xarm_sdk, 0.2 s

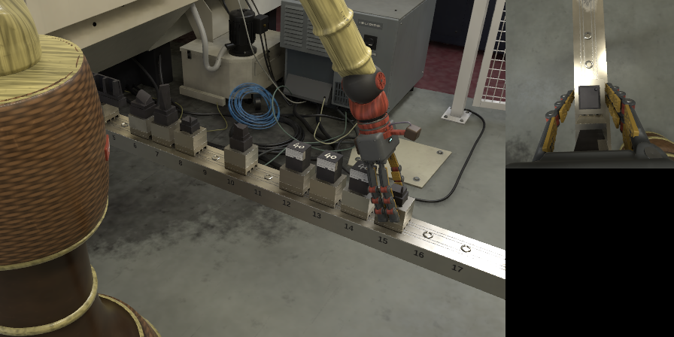R 791 -73 648, 28 -24 -93, -67 -74 0, 67. Base. Camera 344 -998 1378, 13 83 -55, 99 -15 0
arm.set_servo_cartesian([790.9, -72.5, 648.1, -179.8, -21.6, -42.0])
arm.set_gripper_position(429)
base.move(0.0, 0.0, 0.0)

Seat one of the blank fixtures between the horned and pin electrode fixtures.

arm.set_servo_cartesian([791.3, -72.5, 658.0, -179.8, -21.6, -42.0])
arm.set_gripper_position(564)
base.move(-0.1, -0.1, 0.0)
